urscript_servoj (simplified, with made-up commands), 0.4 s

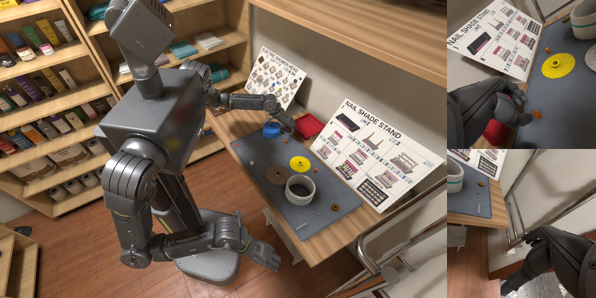R joints -17 18 -9 131 3 -75 19, 381 -199 138, 0 0 -100, 100 0 0, 81, tips 13 -10 103, 18 89 104, 3 90 105, -11 90 102, -24 88 86. L joints -18 37 15 98 46 -51 -12, 406 435 79, 0 0 -100, -100 4 0, 23, tips 13 -21 105, 20 -57 105, 5 -57 105, -8 -34 55, -18 -33 50. Torso joints 930. Base. Camera 399 -407 925, -26 60 -75, 96 27 -11
right: servoj([-0.2905, 0.3134, -0.1595, 2.2788, 0.0545, -1.3065, 0.3321])
right: rq_move(0)
right: set_thumb([0.013, -0.010, 0.103])
right: set_index([0.018, 0.089, 0.104])
right: set_middle([0.003, 0.090, 0.105])
right: set_ring([-0.011, 0.090, 0.102])
right: set_little([-0.024, 0.088, 0.086])
left: servoj([-0.3128, 0.6427, 0.2552, 1.7115, 0.8098, -0.8850, -0.2078])
left: rq_move(182)
left: set_thumb([0.013, -0.021, 0.105])
left: set_index([0.020, -0.057, 0.105])
left: set_middle([0.005, -0.057, 0.105])
left: set_ring([-0.008, -0.034, 0.055])
left: set_little([-0.018, -0.033, 0.050])
set_torso([0.930])
set_base([0.000, 0.000, 0.0000])

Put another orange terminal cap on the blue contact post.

left: servoj([-0.3115, 0.6334, 0.2453, 1.6919, 0.8034, -0.8630, -0.2191])
left: rq_move(181)
left: set_ring([-0.008, -0.034, 0.054])
set_base([0.000, 0.000, 0.0001])
